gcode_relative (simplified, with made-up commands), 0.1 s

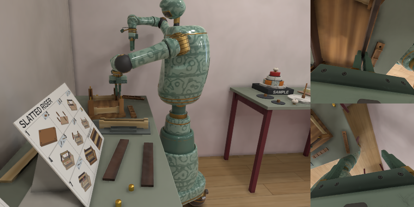R 362 -343 372, 0 -1 -100, -1 -100 1, 110. L 414 58 107, 0 0 -100, -96 -29 0, 8. Base. Camera 182 1414 485, -1 -95 -31, -100 0 4

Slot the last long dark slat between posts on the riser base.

T2 G91 G1 X0.1 Y0.0 Z-12.9 A0.1 B0.2 C0.0 S0.5
